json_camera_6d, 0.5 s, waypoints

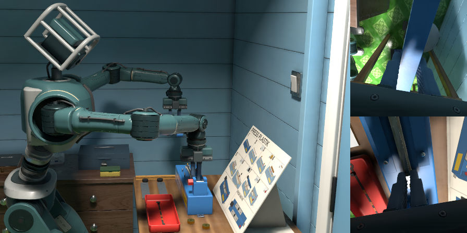R 75 227 1718, -1 98 19, 99 -2 13, 7. L -3 33 2245, -1 98 21, 99 -1 12, 25. Base. Camera 1477, 2 -98 -21
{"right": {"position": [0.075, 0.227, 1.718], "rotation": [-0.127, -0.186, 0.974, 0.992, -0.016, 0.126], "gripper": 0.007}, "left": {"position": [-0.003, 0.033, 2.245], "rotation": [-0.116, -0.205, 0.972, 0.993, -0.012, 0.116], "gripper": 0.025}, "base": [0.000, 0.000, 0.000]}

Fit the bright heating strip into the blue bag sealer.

{"right": {"position": [0.074, 0.227, 1.718], "rotation": [-0.127, -0.177, 0.976, 0.992, -0.014, 0.126], "gripper": 0.020}, "left": {"position": [-0.003, 0.032, 2.244], "rotation": [-0.116, -0.205, 0.972, 0.993, -0.012, 0.116], "gripper": 0.000}, "base": [0.000, 0.000, 0.000]}
